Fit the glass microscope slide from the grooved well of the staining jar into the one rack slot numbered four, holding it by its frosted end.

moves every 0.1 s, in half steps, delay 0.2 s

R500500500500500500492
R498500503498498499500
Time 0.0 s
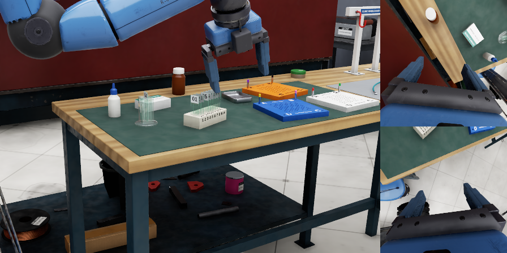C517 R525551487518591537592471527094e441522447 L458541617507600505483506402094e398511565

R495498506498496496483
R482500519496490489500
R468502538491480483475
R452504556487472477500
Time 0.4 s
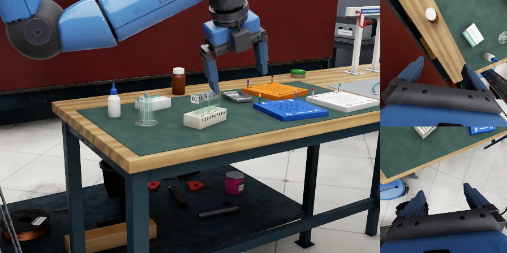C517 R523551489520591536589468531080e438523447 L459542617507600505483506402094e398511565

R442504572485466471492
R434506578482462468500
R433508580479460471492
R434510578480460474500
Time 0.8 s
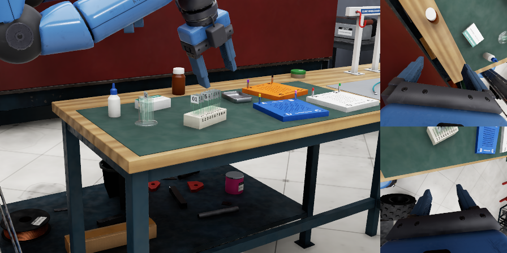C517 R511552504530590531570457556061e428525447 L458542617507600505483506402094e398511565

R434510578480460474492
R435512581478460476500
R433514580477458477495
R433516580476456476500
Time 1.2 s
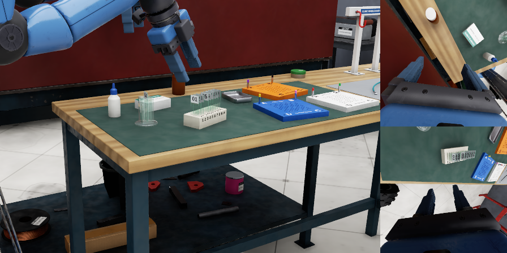C517 R497555522539588527540457581045e423525448 L458541617507600505483506402094e398511565

R433518580473452476500
R437520575470448477500
R443522567469446478500
R457524553471450482500
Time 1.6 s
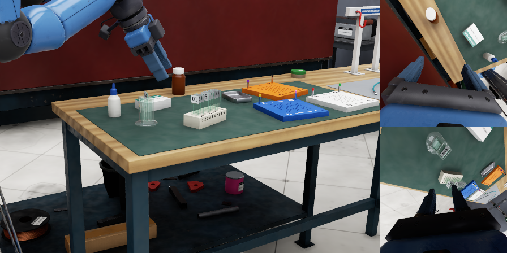C517 R482559539546585524500473596040e423524454 L458541617507600505483506402094e398511565

R470522535474456485500
R482518519479464488500
R493514509485474493500
R498508503492484497500
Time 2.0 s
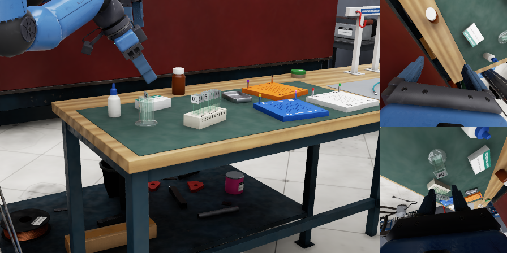C517 R475564548549584522465495594040e422524459 L458542617507600505483506402094e398511565

R498504499497492498500
R498502499498496499500
hold
hold
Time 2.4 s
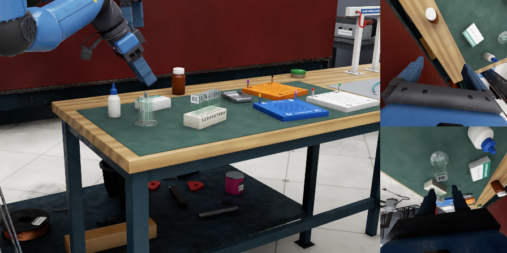C517 R475565548549584523458500591040e422524459 L458542617507600505483506402094e398511565

hold
R500502500
R500506500
R501516498
R501522498500498500500
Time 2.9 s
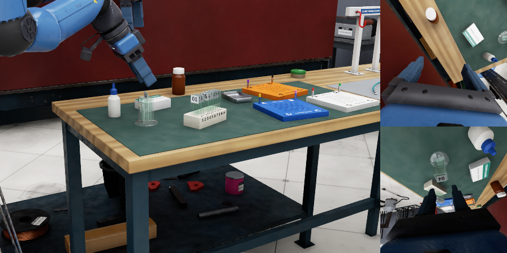C517 R475566549549584523458500591040e422524459 L458542617507600505483506402094e398511565

R500522500
R500518500
R500512500
R500508500
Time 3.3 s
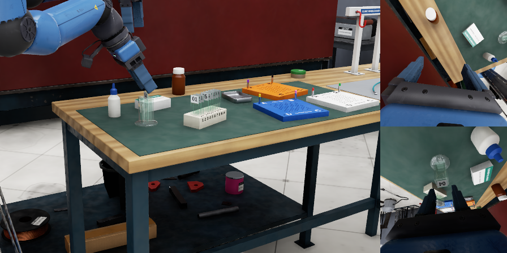C517 R475570549549584523457500590040e422524459 L458541617507600505483506402094e398511565

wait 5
R500498500500500500482
hold
hold
hold
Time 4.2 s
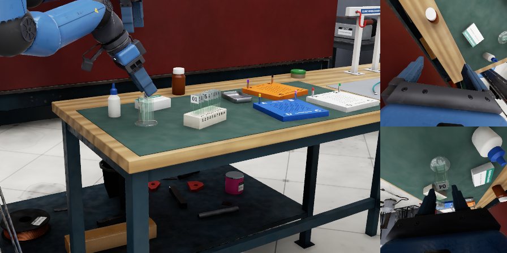C517 R475572549549584523457500590040e422524459 L458542617507600505483506402094e398511565

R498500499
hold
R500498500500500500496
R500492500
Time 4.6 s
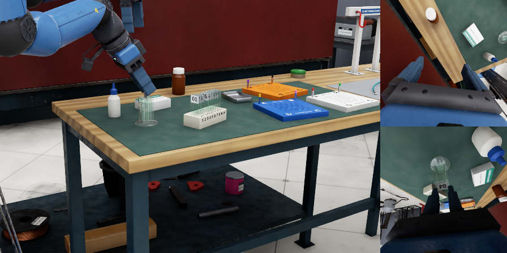C517 R475572549549584523457500590025e422524459 L458542617507600505483506402094e398511565

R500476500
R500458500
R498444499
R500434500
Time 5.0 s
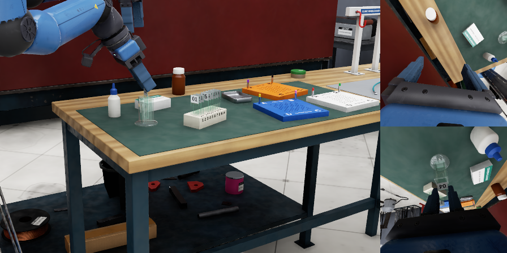C517 R475566549549584523457500590025e422524459 L458542617507600505483506402094e398511565

R507430501500498500500
R524428501499492502500
R547438501499484502500
R572456505499476502500
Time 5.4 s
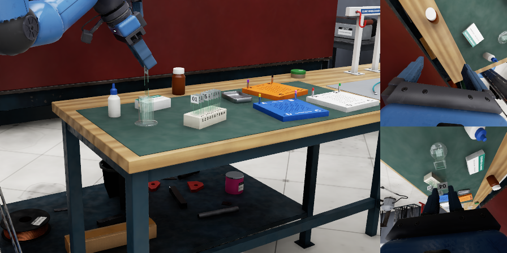C517 R477551549548584525454500589024e424523461 L458541617507600505483506402094e398511565

R589476506499470502500
R594488507500466500500
R586498506501466498500
R576506503502468497500
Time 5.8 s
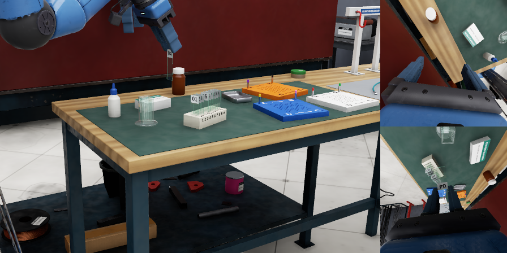C517 R495545550540585534436500577024e432521466 L458542617507600505483506402094e398511565

R557512501502474497500
R537516501501486498500
R520516500500494500500
R507512501
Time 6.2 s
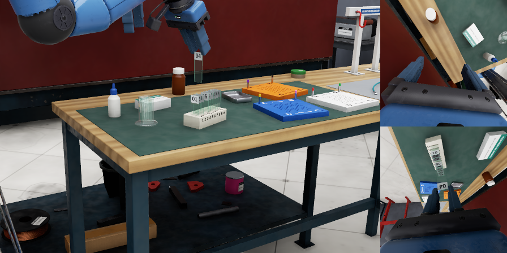C517 R508547551534584542423500563024e439519467 L458542617507600505483506402094e398511565

hold
hold
hold
hold
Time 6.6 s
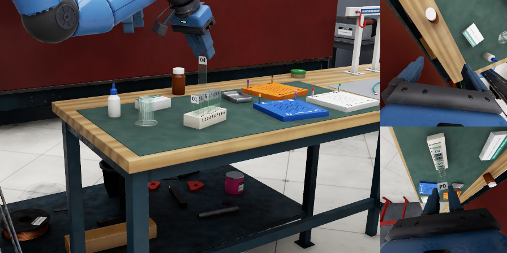C517 R509549551533584542422500563024e439519467 L458542617507600505483506402094e398511565

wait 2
R500506500
R500514500
R501524498
R501532498
R500538500
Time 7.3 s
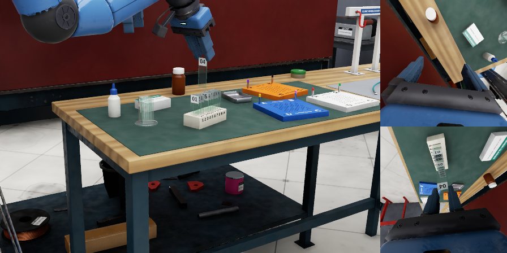C517 R510551551533584542422500563024e439519467 L458542617507600505483506402094e398511565

R498538499499498502500
R498534499
R500530500
R500524500
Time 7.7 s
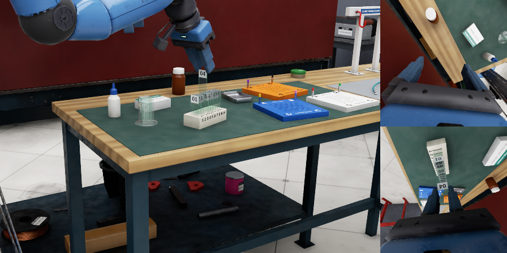C517 R510559551532585542421500562024e439519466 L458541617507600505483506402094e398511565

R500518500
R498514499
R500512500
R500510500
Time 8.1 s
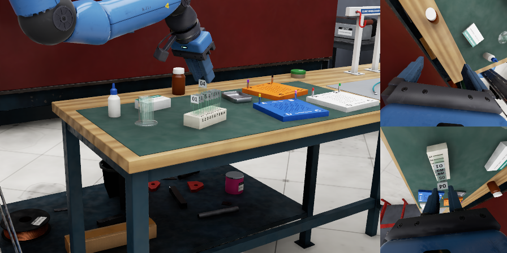C517 R510565551532585542421500562024e438519466 L458542617507600505483506402094e398511565

R500508500
hold
R498502499
hold
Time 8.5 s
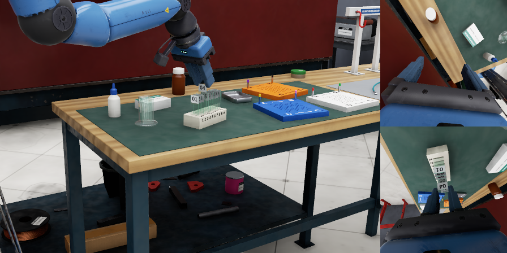C517 R510567551532585542421500562024e438519466 L458542617507600505483506402094e398511565

hold
R500500500
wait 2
R500504500
R500508500
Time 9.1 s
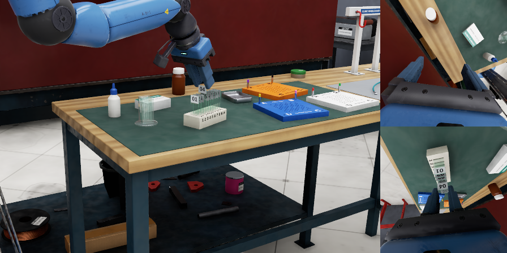C517 R510567551532585542421500562024e438519466 L458542617507600505483506402094e398511565

R500512500
R498516499
R500516500
R500514500
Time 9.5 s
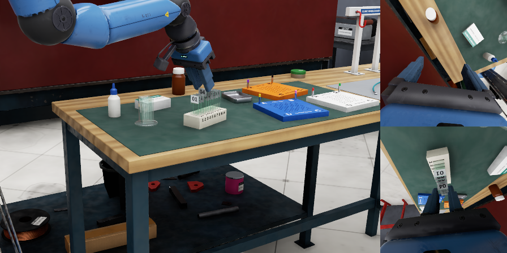C517 R510570551532585542421500562024e438519466 L458542617507600505483506402094e398511565

R500510500
hold
hold
hold
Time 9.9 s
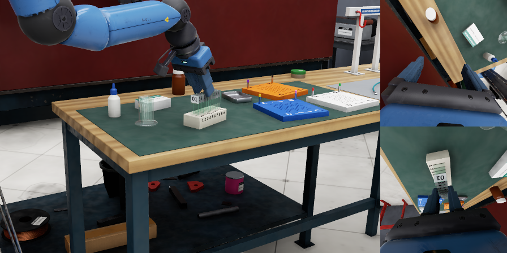C517 R510572551532585542421500562024e438519466 L458542617507600505483506402094e398511565

hold
R498500499500500500515
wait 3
R500500500
hold
R500494500
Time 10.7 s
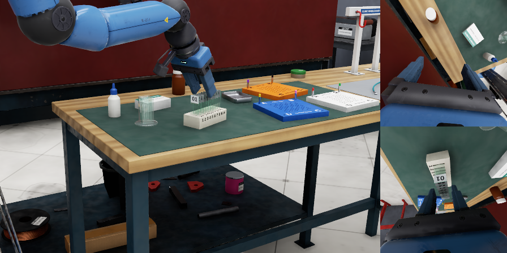C517 R510573551532585542421500562039e438520466 L458542617507600505483506402094e398511565

R500486500
R496470495
R493450489
R488438483 L498498499
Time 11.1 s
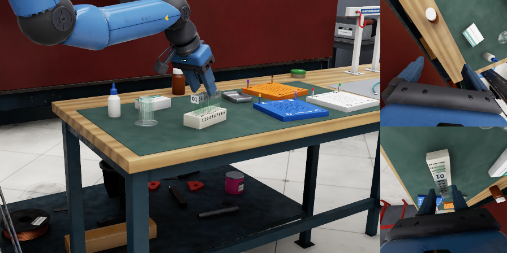C517 R509569550532585542421500562039e438520465 L458542617507600505483506402094e398511565

R482436478
R480444474
R481452475
R485466481
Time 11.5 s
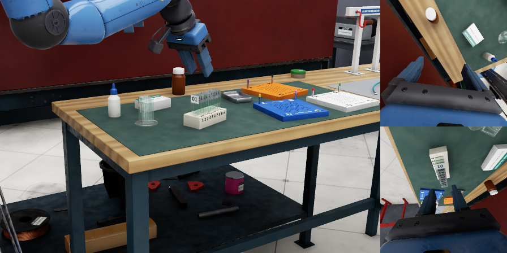C517 R506556546533585542421500562039e435521462 L458541617507600505483506402094e398511565

R491480488
R496492495
hold
hold
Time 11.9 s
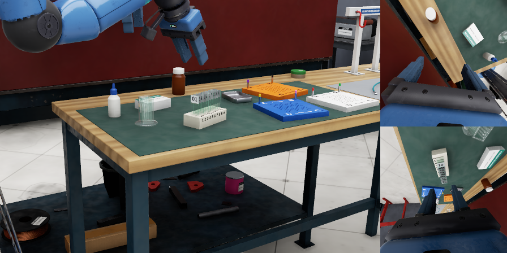C517 R504551543532585542421500562039e434522460 L458541617507600505483506402094e398511565

hold
hold
hold
hold
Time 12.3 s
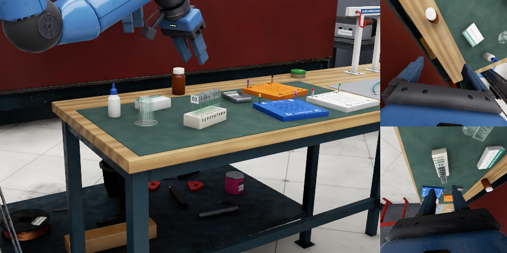C517 R504551543532585542421500562039e434522460 L458541617507600505483506402094e398511565

hold
hold
hold
hold
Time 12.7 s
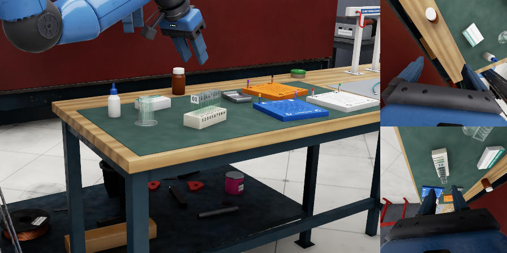C517 R504551543532585542421500562039e434522460 L458541617507600505483506402094e398511565

done
